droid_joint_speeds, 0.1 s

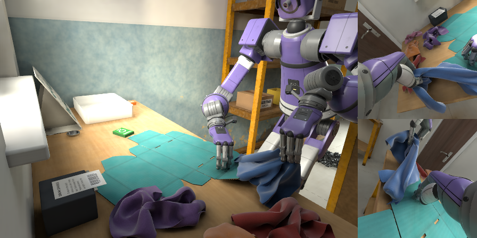R joints 58 15 -46 88 51 -44 -25, 524 89 755, 17 30 -94, 46 82 35, 0, tips 14 52 120, 22 46 124, 3 51 125, -13 51 122. L joints 47 48 -16 125 32 -89 43, 487 269 865, 0 0 -100, -99 -15 0, 0, tips 18 -40 124, 20 -55 127, 2 -47 126, -13 -47 122. Torso joints 384. Base. Camera 1036 560 1155, -53 -78 -33, -83 55 2

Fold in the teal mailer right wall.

[0.00, 0.00, 0.00, 0.00, 0.00, 0.00, 0.00, 1.00, 0.000, 0.000, 0.000, 0.000, 0.000, 0.000, 0.000, 0.000, 0.000, 0.000, 0.000, 0.000, -0.02, 0.05, 0.06, 0.02, 0.06, 0.00, -0.02, 1.00, 0.000, 0.000, 0.000, 0.000, 0.000, 0.000, 0.000, 0.000, 0.000, 0.000, 0.000, 0.000, 0.000, 0.000, 0.000, 0.00]
